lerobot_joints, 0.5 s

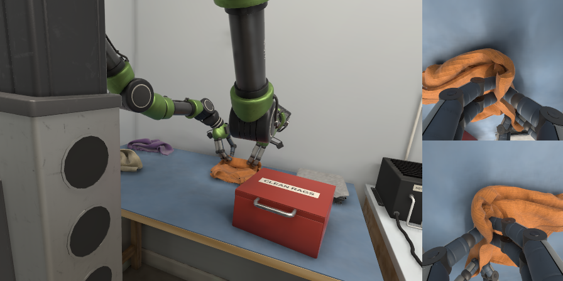R joints 2 25 66 29 -58 161, 671 -151 54, -8 29 -95, -96 -27 0, 0, tips 0 -17 145, 12 2 146, -12 -1 146. L joints -16 32 54 35 -46 162, 672 -48 53, -10 -38 -92, 90 -43 9, 1, tips 0 18 144, 12 -1 145, -12 0 145. Torso joints 678. Base. Camera -326 -361 397, 90 36 -25, 39 -92 7
{"right_j1.pos": 1.5, "right_j2.pos": 25.5, "right_j3.pos": 66.1, "right_j4.pos": 28.9, "right_j5.pos": -58.2, "right_j6.pos": 161.3, "right_grip.pos": 0, "right_thumb_x.pos": 0.0, "right_thumb_y.pos": -17.0, "right_thumb_z.pos": 144.5, "right_index_x.pos": 11.5, "right_index_y.pos": 1.8, "right_index_z.pos": 145.6, "right_middle_x.pos": -11.5, "right_middle_y.pos": -0.9, "right_middle_z.pos": 146.0, "left_j1.pos": -15.7, "left_j2.pos": 31.7, "left_j3.pos": 53.6, "left_j4.pos": 34.7, "left_j5.pos": -46.3, "left_j6.pos": 161.7, "left_grip.pos": 1, "left_thumb_x.pos": 0.0, "left_thumb_y.pos": 17.9, "left_thumb_z.pos": 144.3, "left_index_x.pos": 11.5, "left_index_y.pos": -0.9, "left_index_z.pos": 145.4, "left_middle_x.pos": -11.5, "left_middle_y.pos": 0.1, "left_middle_z.pos": 145.3, "t1.pos": 677.7, "forward.pos": 0.0, "left.pos": 0.0, "turn_left.pos": 0.0}

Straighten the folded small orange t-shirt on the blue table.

{"right_j1.pos": 1.5, "right_j2.pos": 25.7, "right_j3.pos": 65.7, "right_j4.pos": 28.9, "right_j5.pos": -57.9, "right_j6.pos": 161.3, "right_grip.pos": 0, "right_thumb_x.pos": 0.0, "right_thumb_y.pos": 6.0, "right_thumb_z.pos": 133.5, "right_index_x.pos": 11.5, "right_index_y.pos": -13.2, "right_index_z.pos": 136.6, "right_middle_x.pos": -11.5, "right_middle_y.pos": -16.9, "right_middle_z.pos": 136.0, "left_j1.pos": -15.6, "left_j2.pos": 32.1, "left_j3.pos": 52.9, "left_j4.pos": 34.7, "left_j5.pos": -45.9, "left_j6.pos": 161.5, "left_grip.pos": 0, "left_thumb_x.pos": 0.0, "left_thumb_y.pos": -4.1, "left_thumb_z.pos": 134.3, "left_index_x.pos": 11.5, "left_index_y.pos": 14.1, "left_index_z.pos": 137.4, "left_middle_x.pos": -11.5, "left_middle_y.pos": 15.1, "left_middle_z.pos": 137.3, "t1.pos": 677.7, "forward.pos": 0.0, "left.pos": 0.0, "turn_left.pos": 0.0}
